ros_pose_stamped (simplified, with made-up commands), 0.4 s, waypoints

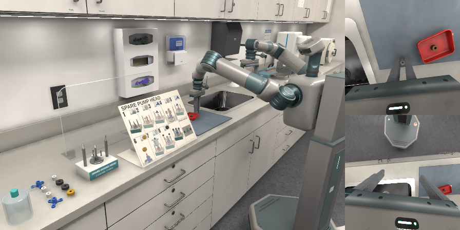R 435 80 235, 0 0 -100, 0 100 0, 128. L 650 348 22, 0 0 -100, -24 97 0, 16. Base. Camera -673 1490 615, 77 -54 -34, -57 -82 0
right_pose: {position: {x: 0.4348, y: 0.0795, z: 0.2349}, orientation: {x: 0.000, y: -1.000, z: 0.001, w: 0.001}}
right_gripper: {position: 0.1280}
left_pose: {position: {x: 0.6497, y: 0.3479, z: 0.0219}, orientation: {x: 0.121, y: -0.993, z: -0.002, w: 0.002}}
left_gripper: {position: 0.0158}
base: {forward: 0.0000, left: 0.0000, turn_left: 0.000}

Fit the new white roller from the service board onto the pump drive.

right_pose: {position: {x: 0.4345, y: 0.0793, z: 0.2350}, orientation: {x: 0.000, y: -1.000, z: 0.001, w: 0.001}}
left_pose: {position: {x: 0.6454, y: 0.3553, z: 0.1210}, orientation: {x: 0.113, y: -0.994, z: 0.001, w: 0.001}}
left_gripper: {position: 0.0091}
base: {forward: 0.0000, left: -0.0001, turn_left: 0.000}
